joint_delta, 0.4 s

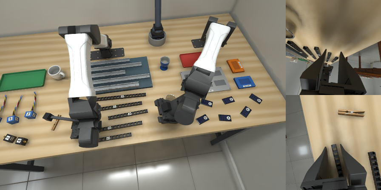R joints -4 42 75 61 117 -93, 501 -447 35, -1 -46 -89, -100 2 0, 36. L joints 34 59 40 57 58 -48, 496 -67 31, -1 -63 -78, 100 2 -3, 36. Camera 708 -176 664, -47 5 -88, 14 99 -1

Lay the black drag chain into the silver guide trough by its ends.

R500503524469496464501 L513472597412508523501
